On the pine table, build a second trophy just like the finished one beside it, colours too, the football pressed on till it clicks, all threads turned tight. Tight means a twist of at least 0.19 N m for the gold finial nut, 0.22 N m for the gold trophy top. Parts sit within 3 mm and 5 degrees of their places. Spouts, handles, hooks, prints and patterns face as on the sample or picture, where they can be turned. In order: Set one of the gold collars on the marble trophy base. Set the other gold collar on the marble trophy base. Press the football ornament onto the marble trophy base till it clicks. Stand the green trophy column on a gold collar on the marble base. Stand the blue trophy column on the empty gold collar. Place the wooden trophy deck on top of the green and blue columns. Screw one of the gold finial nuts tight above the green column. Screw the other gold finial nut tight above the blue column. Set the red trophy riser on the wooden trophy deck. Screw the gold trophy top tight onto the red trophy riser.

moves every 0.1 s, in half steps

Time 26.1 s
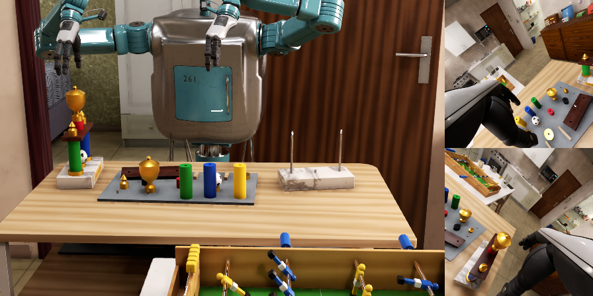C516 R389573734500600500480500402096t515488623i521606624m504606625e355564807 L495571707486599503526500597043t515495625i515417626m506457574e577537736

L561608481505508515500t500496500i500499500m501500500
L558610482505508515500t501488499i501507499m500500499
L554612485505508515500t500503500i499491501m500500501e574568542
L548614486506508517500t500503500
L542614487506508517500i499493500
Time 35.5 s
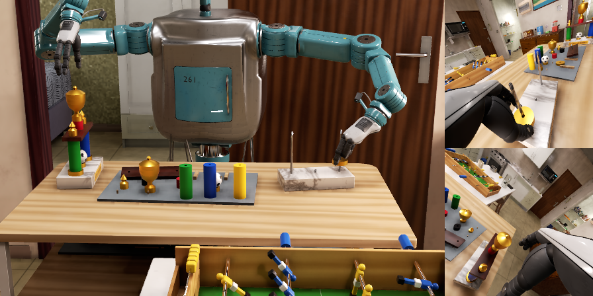C516 R389573734500600500480500402096t515488623i521606624m504606625e355564807 L584635693466591524558500581024t516481624i515430625m506455563e615568766

L500536500
L500522500t501494499i501506499
L500512500t500498500i500502500
L500506500t499500500i500499500
Lt499501500i500499500
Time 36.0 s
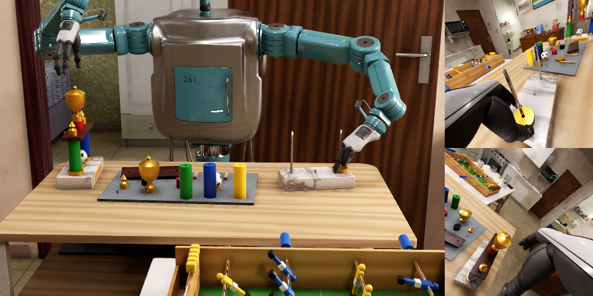C516 R389573734500600500480500402096t515488623i521606624m504606625e355564807 L584640693466591524558500581025t516482624i514429625m506455563e614570765

L500502500t500502500i501498500
Lt500503500i500498500
Lt500505500i500496500
Li500496500
Lt500505500i500496500
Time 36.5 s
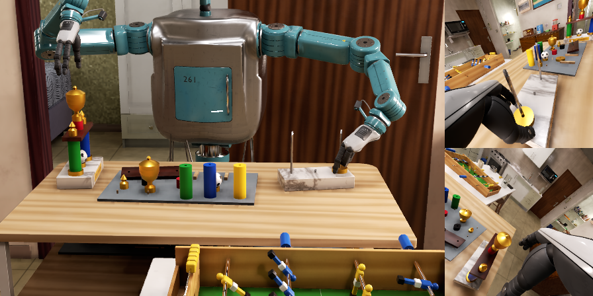C516 R389573734500600500480500402096t515488623i521606624m504606625e355564807 L584640693466591524558500581030t516485624i515426625m506455563e614570765

L500492500t499507500i500492500m500501503
L500478500t499509500i500489500m500500506
L500448500t499504500i500493500m500500506
L500416500t499499500i500498500m500500506
L500392498t500497500i500501500m500501505
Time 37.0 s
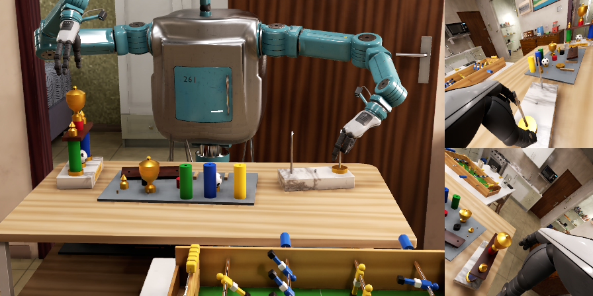C516 R389573734500600500480500402096t515488623i521606624m504606625e355564807 L584627693466591524558500581040t515491624i515416625m506456571e615567768

L500382500t500497500m500501504
L494390501t501500500i500499500
L482406500500498500500t500501500i500499500
L453430501500492500500m500500501
L415454503500482500500
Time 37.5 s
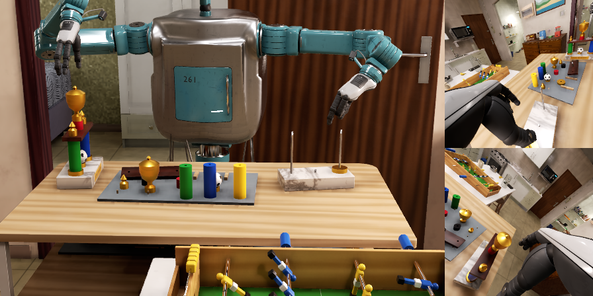C516 R389573734500600500480500402096t515488623i521606624m504606625e355564807 L577603693465591523555500584039t515491624i515416625m506457574e617563771

L389480507500470502500
L377498507500462502500
L377514509502456500500
L375522507500456502500
L377528507500456502500e480500455
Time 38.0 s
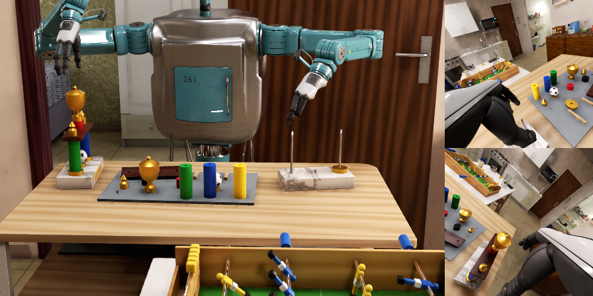C516 R389573734500600500480500402096t515488623i521606624m504606625e355564807 L545605694460591510523500597040t515491624i515416625m506457574e617563771

L377534509500454502500e468498435
L381538508500454500500
L383546506498454502500
L387552505498454502500
L389558505498454502500
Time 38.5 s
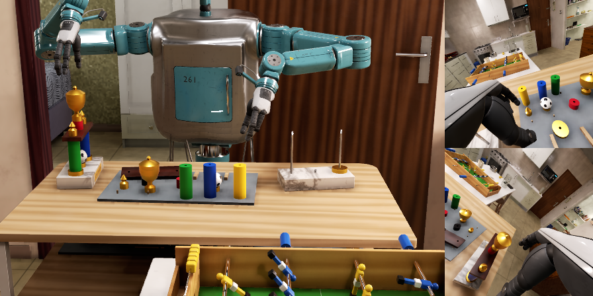C516 R389573734500600500480500402096t515488623i521606624m504606625e355564806 L514617696459591493483499598040t515491624i515416625m506457574e602566748

L397566505498456500500e379546407
L409576504498462500500e381552429
L429576504500472502500e401552455
L454572503500484502500e434548479
L476558501500492500500e464536493
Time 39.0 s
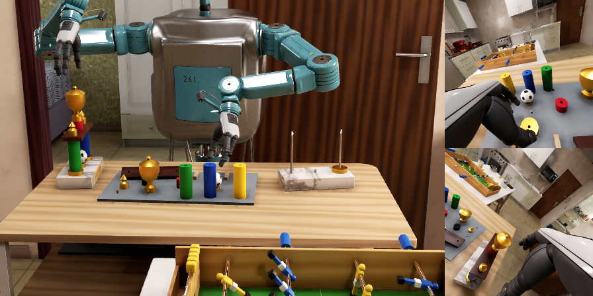C516 R389573734500600500480500402096t515488623i521606624m504606625e355564807 L495635696461591483458500591040t515491624i515416625m506457574e576579732

L492540502e484524499
L498522500e496512501
L500510500e500504502
hold
hold
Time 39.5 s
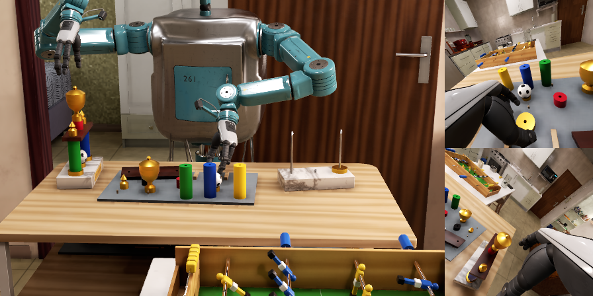C516 R389573734500600500480500402096t515488623i521606624m504606625e355564807 L495640696462591482458500591040t515491624i515416625m506457574e574582732

hold
hold
hold
L502498500
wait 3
L500510498
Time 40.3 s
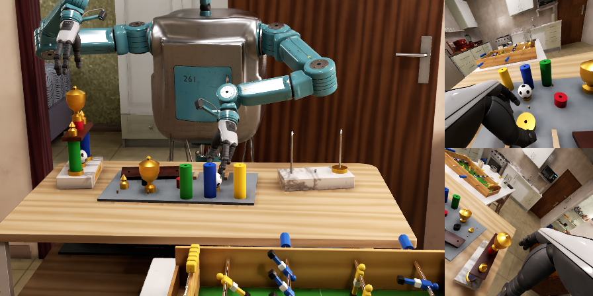C516 R389573734500600500480500402096t515488623i521606624m504606625e355564807 L495639696462591483458500591040t515491624i515416625m506457574e574582732

L500522498
L500530500
L500532500498500500500
L500526500
L500516500
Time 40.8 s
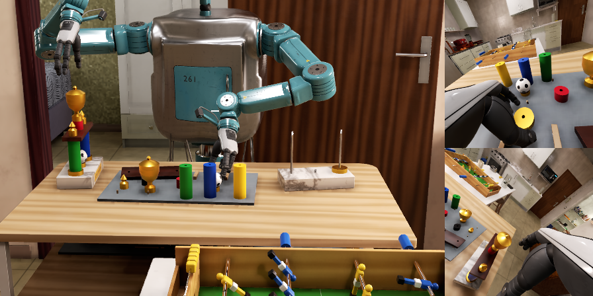C516 R389573734500600500480500402096t515488623i521606624m504606625e355564807 L495646696462591482457500590040t515491624i515416625m506457574e573586733

L498508500
hold
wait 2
Lt500495500i500505500
hold
Li500505500
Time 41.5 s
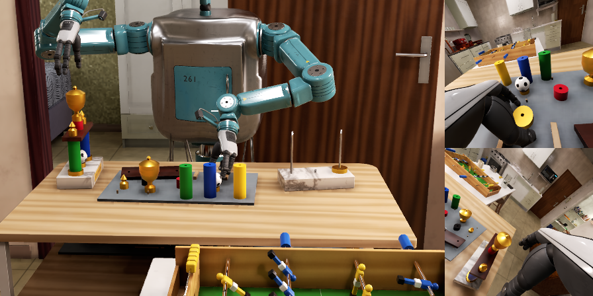C516 R389573734500600500480500402096t515488623i521606624m504606625e355564807 L495647696462591482458500591036t516489624i515419625m506457574e573586733

Lt499496500i500505500
Lt499496500i500505500
Li500505500
Lt499496500i500505500
Lt499495500i500505500
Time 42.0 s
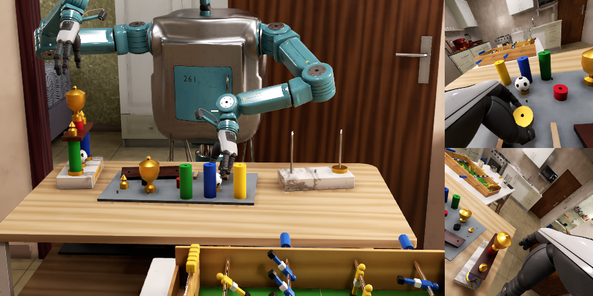C516 R389573734500600500480500402096t515488623i521606624m504606625e355564807 L495647696461590482458500591030t516486624i515426625m506457574e573586733

Li500505500
Lt500495500i500505500
Lt500499500i500501500
Lt500492499i501506499m500500499
L502502500t500485498i501513497m500500497
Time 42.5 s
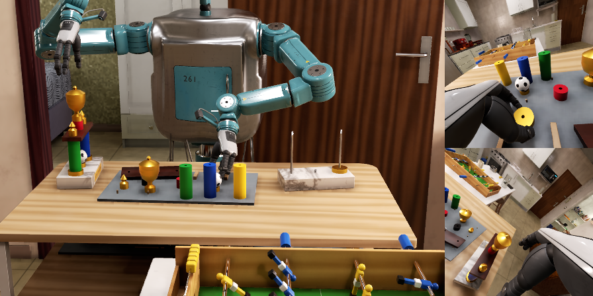C516 R389573734500600500480500402096t515488623i521606624m504606625e355564807 L495647696461591482458500591026t516484625i515430626m506457574e573586733

Lt500480496i502518495
L502496500m500500497
L500484500t500480496i503519495m500500497
L502460498500502500500t500486498i502513497m500500497e509474494
L508436498500510500500t500491499i501509499m500500497e524456495
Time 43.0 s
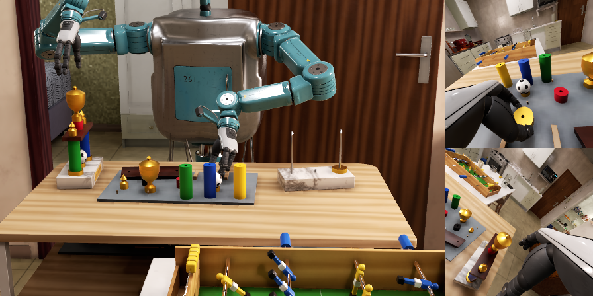C516 R389573734500600500480500402096t515488623i521606624m504606625e355564807 L495643696462591482458500591023t515482624i515431625m506457569e574584733

L522418496500528500500i501509498m500500497e553440508
L539406490502550500500m500500497
L557404488502566500500t500490499i501510498m500500497
L571410489502576500500t500487498i501512497m500500497e608424570
L573426489500572500500t501485498i502513497m500499498e588434570
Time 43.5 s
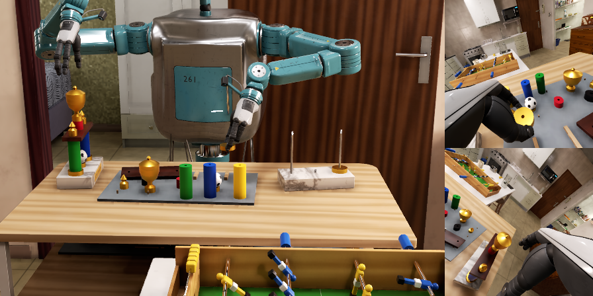C516 R389573734500600500480500402096t515488623i521606624m504606625e355564807 L506621695459591502503499600024t515482625i515431625m506457565e596566742

L569440486500562502500t501484497i502515496e561452557
L562452485500554502500t501482496i502517495m500499499
L562458485500552502500t501480496i502519495m500499499
L565464489500552500500
L567466490500554500500
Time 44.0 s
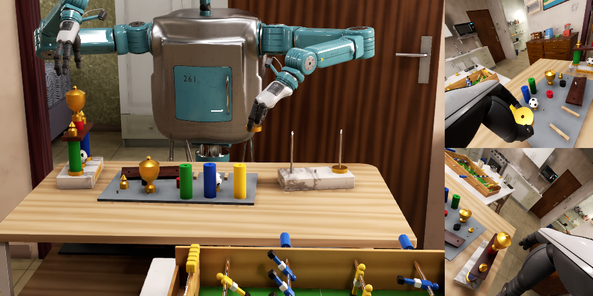C516 R389573734500600500480500402096t515488623i521606624m504606625e355564807 L524608692464591522550499586024t515482624i514431625m506455563e606559753

L578470490500560500500
L591474487500566502500
L589488488500558502500
L576510492500540500500
L548526496502520500500
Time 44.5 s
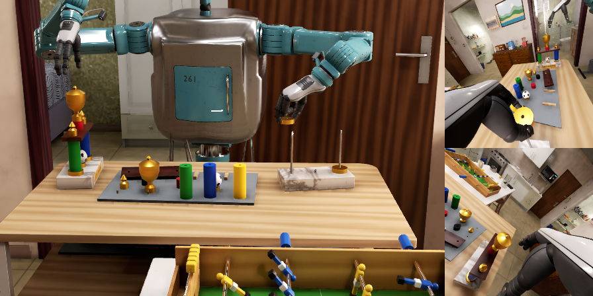C516 R389573734500600500480500402096t515488623i521606624m504606625e355564807 L546603690477590536585501553024t515482624i514431625m506455563e604562750

L522530499502508500500
L504522499t501484497i503516496
L500510500500500498500t500489498i502511497
Lt500491499i501509498
Li501509498
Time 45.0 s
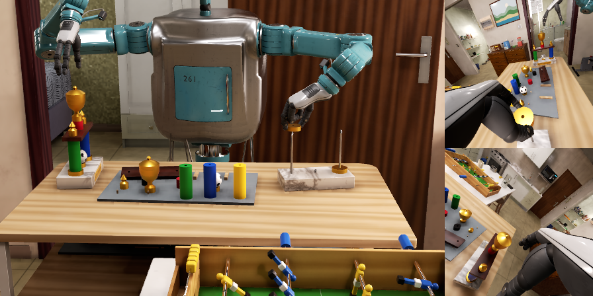C516 R389573734500600500480500402096t515488623i521606624m504606625e355564807 L549608690478590537586500550025t515482624i515431625m506455563e603563749

hold
hold
L498504498
L496506499
L496510499
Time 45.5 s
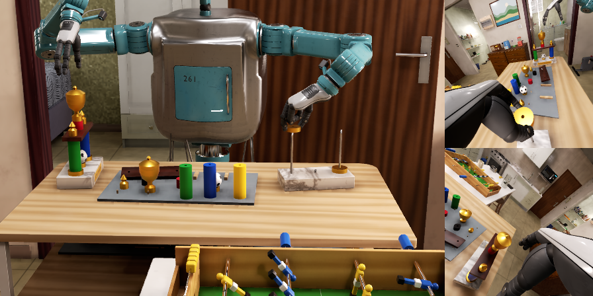C516 R389573734500600500480500402096t515488623i521606624m504606625e355564807 L549609690478590537586500551025t515483625i515431625m506455563e603564749

L498510500
L500510500
L500512500
L500512500
L500512500
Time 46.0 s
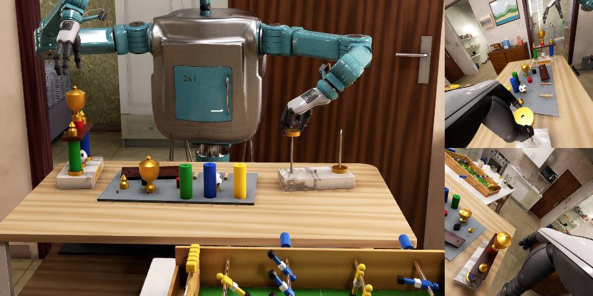C516 R389573734500600500480500402096t515488623i521606624m504606625e355564807 L548612690478590537586500551025t515483625i515431625m506455563e603565749

L500510500
L500510500
hold
hold
hold
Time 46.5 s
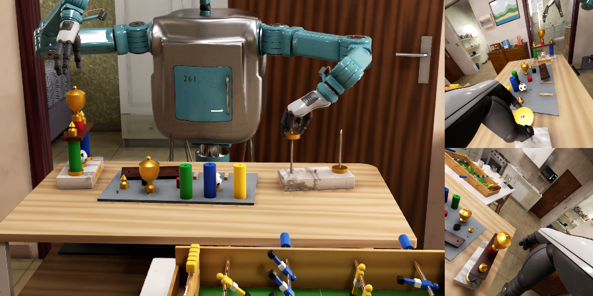C516 R389573734500600500480500402096t515488623i521606624m504606625e355564807 L548613690478590537586500551025t515483625i515431625m506455563e603565749

L500512500
L500528500
L500552500
L500568500e493518493
L500576500
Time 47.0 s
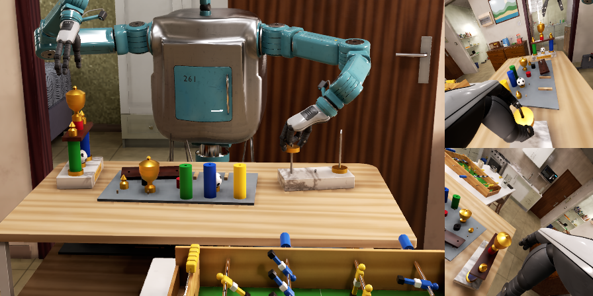C516 R389573734500600500480500402096t515488623i521606624m504606625e355564807 L548625690478590537586500551025t515483625i515431625m506455563e602569748

L500576500
L500566500
L500552500
L500534500
L500520500t501493499i501507499
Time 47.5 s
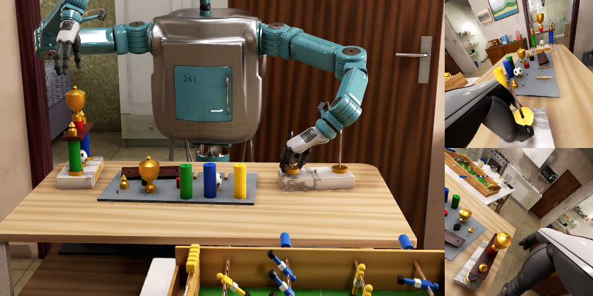C516 R389573734500600500480500402096t515488623i521606624m504606625e355564807 L548639690478590537586500551025t515483625i515431625m506455563e599575747

L500512498t500498500i500502500
Lt500501500i500499500
L500504500t500501500i500499500
Lt500502500i500498500
Lt500503500i500497500
Lt499505500i500496500
Li500495500
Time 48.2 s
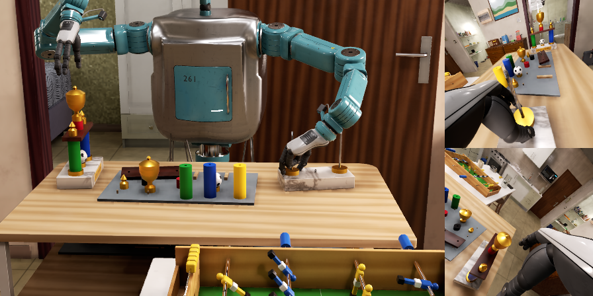C516 R389573734500600500480500402096t515488623i521606624m504606625e355564807 L548640689478590537586500551028t516485625i515428625m506455563e598576746

Lt499505500
L500498502t499505500i500496500
L502484502i500499500
L502460502t499502500m500500501
L500428500t500496500i500499500m500501505e516466507
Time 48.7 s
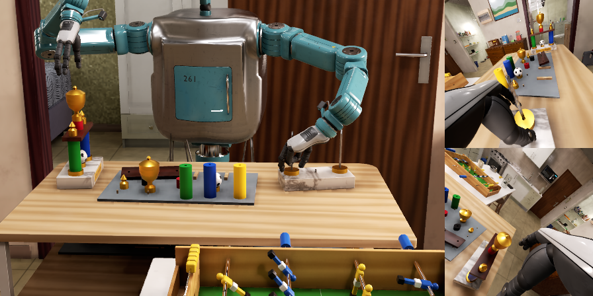C516 R389573734500600500480500402096t515488623i521606624m504606625e355564807 L549636690479590537586500551036t515490625i515424625m506455563e600574747

L498408500t500494500i500499500m500502507e516458507
L498398500m500502508e514460507
L500402500m500500506e509464506
L500416500m500499504
L500438500
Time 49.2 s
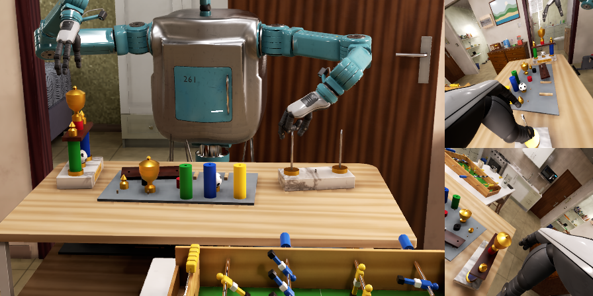C516 R389573734500600500480500402096t515488623i521606624m504606625e355564807 L548612690479590537586500551030t515484625i515423625m506456573e603564749

L500460500m500500502
L500476500
hold
hold
hold
hold
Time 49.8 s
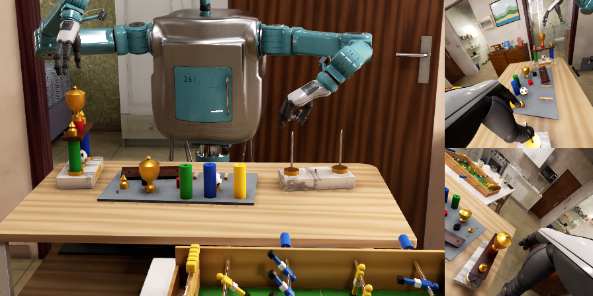C516 R389573734500600500480500402096t515488623i521606624m504606625e355564807 L548606690478590537586500551030t515484625i515423625m506457574e603563749

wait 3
Li500499500
Lt500504501i501493501m499500508
Lt500514501i504486502m498492528
Lt500523500i505478500m499465546
Lt500523498i506481499m500443540
Li506487497m500453522
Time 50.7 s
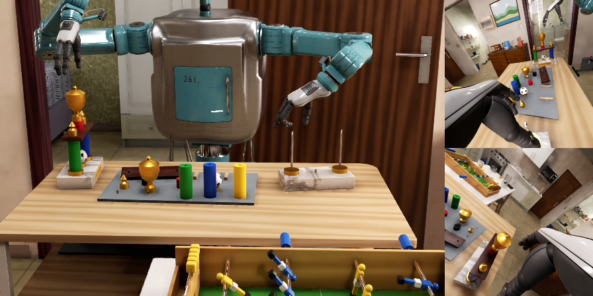C516 R389573734500600500480500402096t515488623i521606624m504606625e355564807 L548606690478590537586500551078t515506625i520400626m504426622e603563749

Li504494498m502471503
Lm501486499
hold
Lm501496500
hold
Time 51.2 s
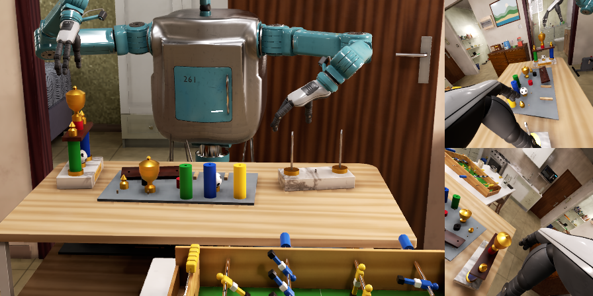C516 R389573734500600500480500402096t515488623i521606624m504606625e355564807 L548606690478590537586500551096t515512623i524398625m506394625e603563749

L496496499t500492501i500502500m500505500
L487482497498502500500t500486501i500508500m500511500
L463474491496510499500t500485501i500509500m500512500
L423478483489524494500t500488500m500512500
L388492474482538491500t500495500i500507499m500512500e424486436
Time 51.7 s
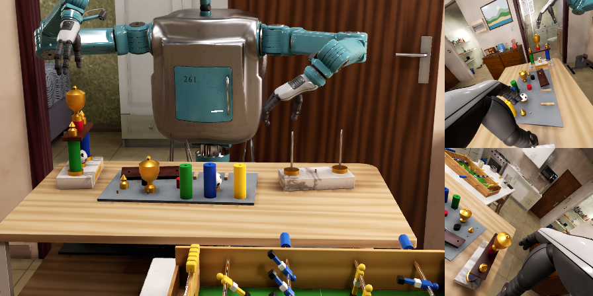C516 R389573734500600500480500402096t515488623i521606624m504606625e355564807 L537602687485593534592500540071t515495624i523408626m506409625e598561744

L372510471476548491500t500494500i500509499m500506500e404490430
L370528472472552492500i500503500m500505500e393502436
L372544475471554496500i500504500m500503500e389514445
L381558478469554500500t500496500i500501500e389524456
L394574479470552502500t500499500i501500500m500501500e391534467
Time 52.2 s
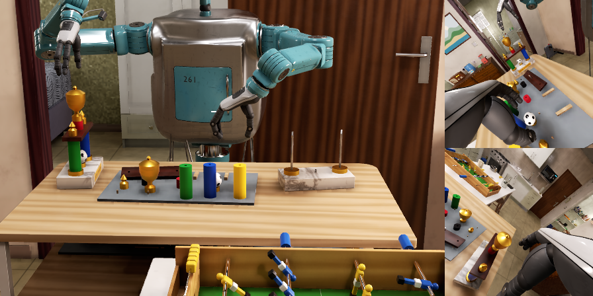C516 R389573734500600500480500402096t515488623i521606624m504606625e355564807 L505613679501599512600500493059t515489624i523416625m506416625e570563728

L414580481472546504500t500498500i500501500m500502500
L443580489480532504500t500501500i500501500m500501500
L468570494488518502500
L487552497494508501500
L498530498
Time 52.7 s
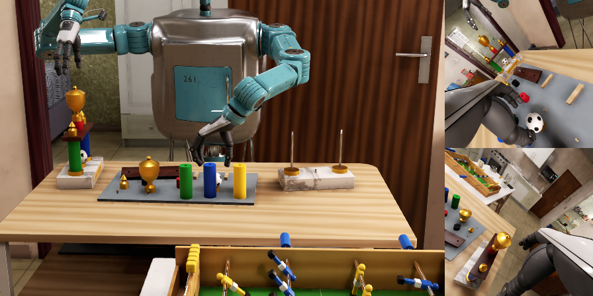C516 R389573734500600500480500402096t515488623i521606624m504606625e355564807 L494630676500600500596500472058t515490624i524416625m506417625e553573725

L500512500
hold
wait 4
L502498500
hold
hold
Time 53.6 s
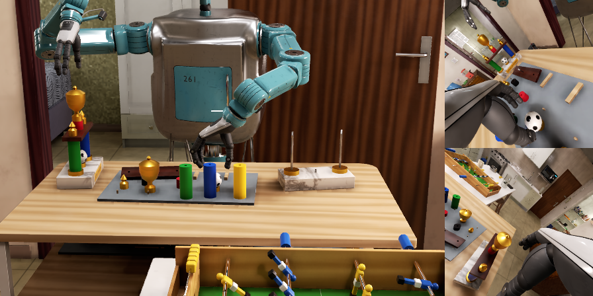C516 R389573734500600500480500402096t515488623i521606624m504606625e355564807 L494631676500600500596500472058t515490624i524416625m506417625e553573726

hold
L500514498
L498528498
L498540500502500500500
L500542500
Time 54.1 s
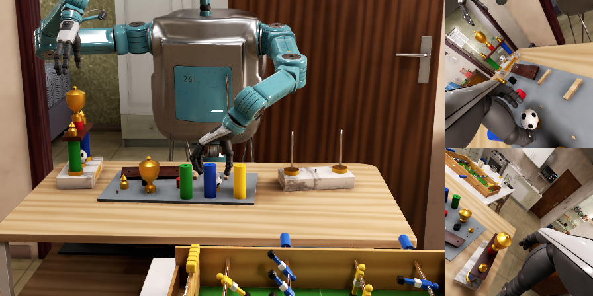C516 R389573734500600500480500402096t515488623i521606624m504606625e355564807 L494637676500600501596500472058t515490624i524416625m506417625e551576726

L500534500
L500520498
L500510500
hold
hold
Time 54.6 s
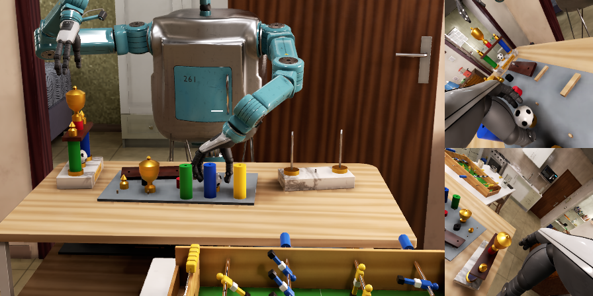C516 R389573734500600500480500402096t515488623i521606624m504606625e355564807 L494641676500600501596500472058t515490624i524416625m506417625e549579726

hold
Lt500497500i500503500m500503500
Lt500495500i500505500m500505500
Li500505500m500505500
Lt500496500i500505500m500505500
Lt500496500i500505500m500505500
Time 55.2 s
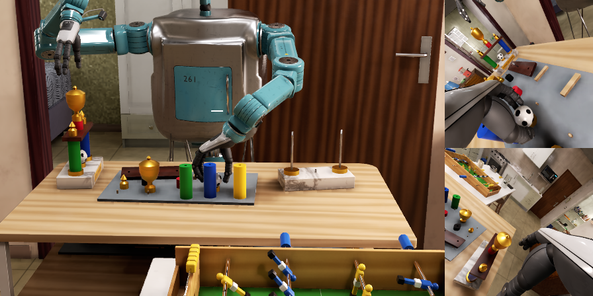C516 R389573734500600500480500402096t515488623i521606624m504606625e355564807 L494641676500600501596500472047t515485624i524423626m506423625e549579726

Lt500496500i500505500m500505500
Lt500496500i500505500m500505500
Lt500496500i500505500m500505500
Lt500496500i500505500m500505500
Lt500499500i500501500m500501500
Lt501484496i499507498m500507497
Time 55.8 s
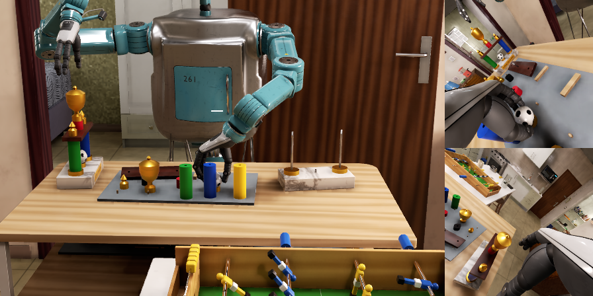C516 R389573734500600500480500402096t515488623i521606624m504606625e355564807 L494641676500600501596500472038t515482625i524429626m506429626e549579726

Lt502469491i498514496m500513495
L500498500t504460485i498519494m499518492
L500488500i498519494
L502474500t504461485i498521493m499520492
L509448502e527468494
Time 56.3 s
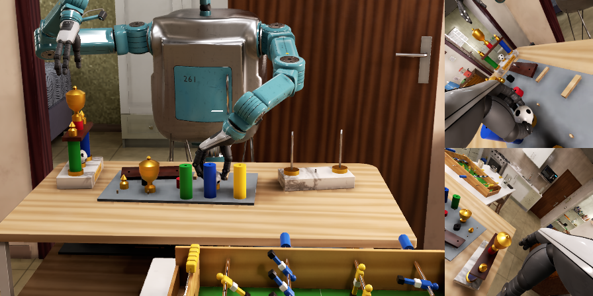C516 R389573734500600500480500402096t515488623i521606624m504606625e355564807 L494638676500600500596500472034t515478624i524430625m505430625e550578726

L519426504500502500500e542454495
L541406510500504500500
L562398516500506500500
L581398518500508500500
L594406519502510500500
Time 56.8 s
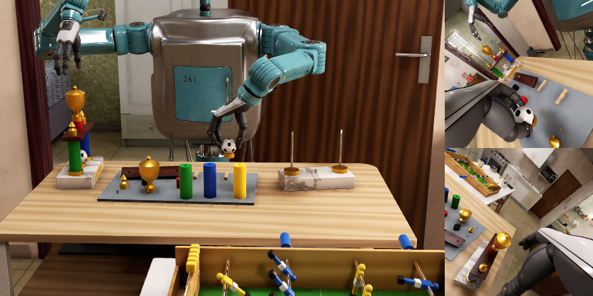C516 R389573734500600500480500402096t515488623i521606624m504606625e355564807 L507615679500600499595499468034t515478624i525430625m505430625e567565727

L603416522502510500500e572460522
L609426524502510500500e571464526
L616438527502510500500e570472533
L622452526500510500500e569482539
L626476527500510500500e565494538
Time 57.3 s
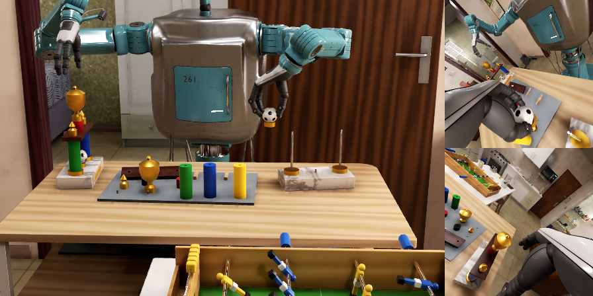C516 R389573734500600500480500402096t515488623i521606624m504606625e355564807 L536596685500600500592499460034t515478624i525430625m505430625e586557735

L626502527502510500500e559504539
L615540523502510500500e550518537
L598576519502510500500e539528533
L570604514502510500500
L545612509500508498500
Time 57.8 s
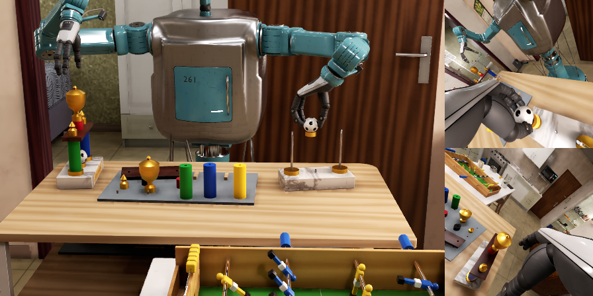C516 R389573734500600500480500402096t515488623i521606624m504606625e355564807 L563609691500600500588500452034t515478624i525430625m505430625e598563744

L524604505500504498500
L511584502
L502558502
L500536500
L500518500
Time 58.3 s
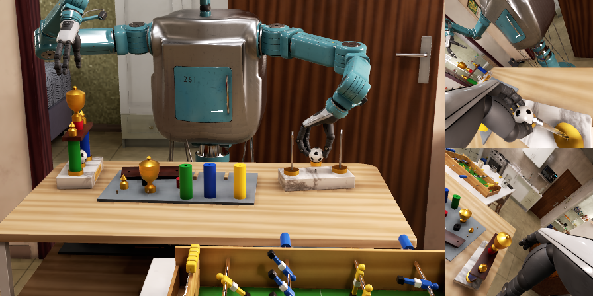C516 R389573734500600500480500402096t515488623i521606624m504606625e355564807 L566629692500600500587500450034t515478624i525430625m505430625e598570744

hold
L500500500500502500500
hold
L500500500500500500500
L500500500500500500500
L500504500502502500500
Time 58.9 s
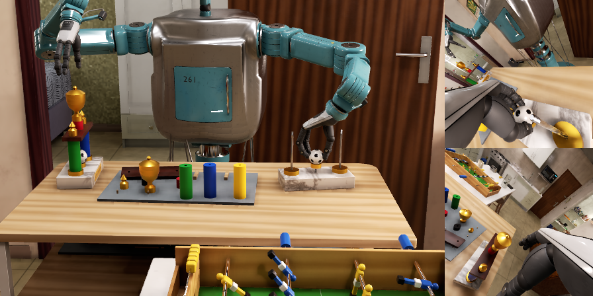C516 R389573734500600500480500402096t515488623i521606624m504606625e355564807 L566630692500600500587500450034t515478624i525430625m505430625e597571744

L500506498502504500500
L500510498
L500510500
L500510500
L500510500
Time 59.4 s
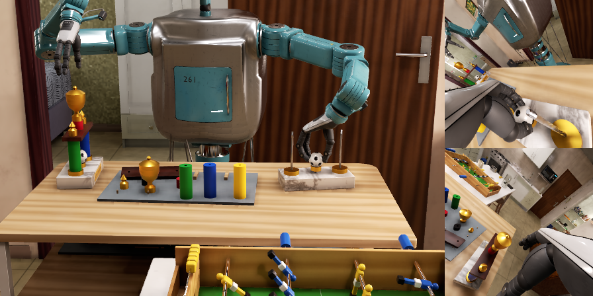C516 R389573734500600500480500402096t515488623i521606624m504606625e355564807 L566632692501600501586500448034t515478624i525430625m505430625e596572743

L500510500
L500510500
L500510500
L500512500
L502516500e498498498
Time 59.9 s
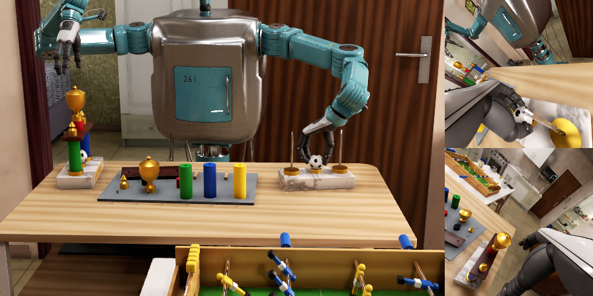C516 R389573734500600500480500402096t515488623i521606624m504606625e355564807 L566634692501600501586500448034t515479624i525430625m505430625e596573743

L502518500
L502522500
L502502498
hold
hold
